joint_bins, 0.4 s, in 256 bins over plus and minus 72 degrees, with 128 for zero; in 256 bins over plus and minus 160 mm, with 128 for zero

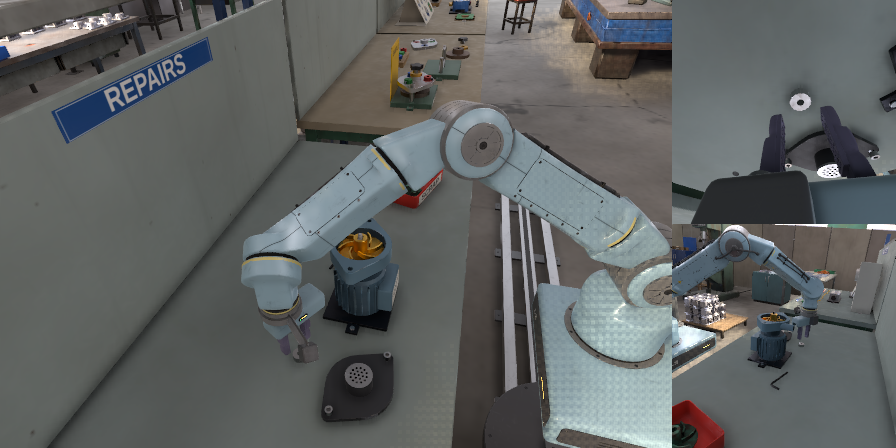R joints -11 49 22 76 -37 68 46, 628 242 52, 1 1 -100, -48 -88 -1, 35. Torso joints 414. Camera 388 629 648, 26 -75 -61, -96 -29 -6

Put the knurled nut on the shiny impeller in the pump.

128 129 128 129 128 125 129 122 128
